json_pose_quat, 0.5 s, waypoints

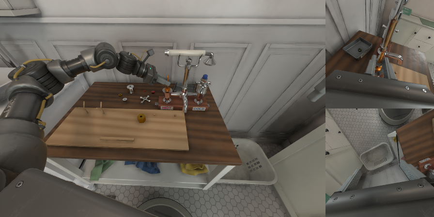R 470 -360 272, 1 0 -100, 0 100 0, 110. L 621 141 156, 35 -79 -50, -92 -40 -1, 20. Base. Head 16 44. Camera 126 22 460, 69 20 -70, 27 -96 0
{"right": {"position": [0.470, -0.360, 0.272], "rotation": [0.003, 0.000, 1.000, 0.002], "gripper": 0.110}, "left": {"position": [0.621, 0.141, 0.156], "rotation": [0.270, 0.723, -0.478, 0.418], "gripper": 0.020}, "base": [0.000, 0.000, 0.000], "head": [0.279, 0.771]}

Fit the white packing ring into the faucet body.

{"right": {"position": [0.473, -0.360, 0.272], "rotation": [0.002, 0.000, 1.000, 0.001]}, "left": {"position": [0.622, 0.140, 0.116], "rotation": [0.265, 0.733, -0.478, 0.404], "gripper": 0.009}}
